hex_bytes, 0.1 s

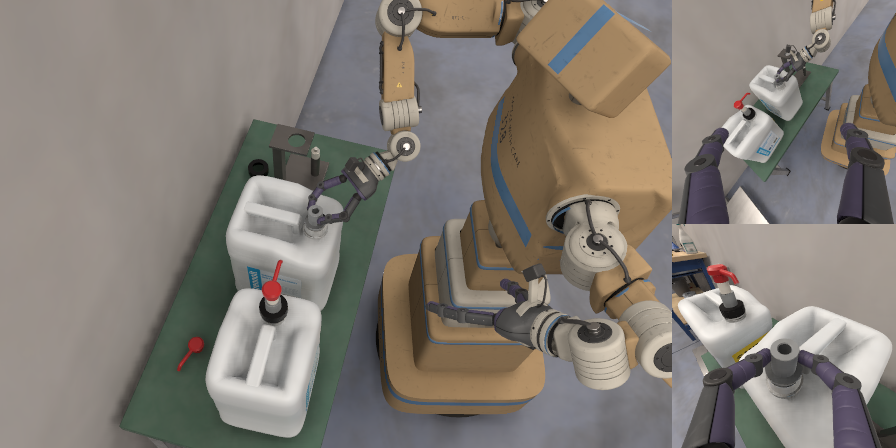R 10 1143 714, -77 41 -49, -51 8 86, 26, tips 0 -21 146, 0 21 146. L 253 879 402, -46 64 62, 88 25 39, 126, tips 0 75 146, 0 -74 147. Base. Camera 2072, 4 86 51, 100 -4 0

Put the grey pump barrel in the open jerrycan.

7F17F480B7F57FA7B4EA1800800800800800800800800800800800800000800800800800800800800800800
